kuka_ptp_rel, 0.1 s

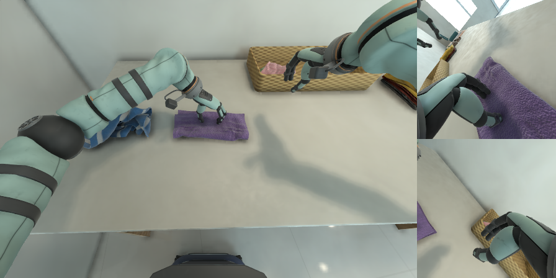R joints 84 78 -41 116 89 -88 77, 611 -221 162, 19 3 -98, 97 15 20, 26, tips 13 20 104, 17 59 105, 3 59 105. L joints 91 36 -55 74 122 -83 -18, 606 -7 21, 1 0 -100, 5 100 0, 42, tips 13 -12 105, 18 -66 105, 4 -67 105. Torso joints 98. Base. Head 0 34. Camera 257 -1 399, 58 0 -81, 0 -100 0

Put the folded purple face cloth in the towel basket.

L: PTP_REL {A1 -0.11, A2 0.13, A3 -0.01, A4 0.32, A5 -0.08, A6 0.09, A7 0.12}
L: GRIP(41.8)
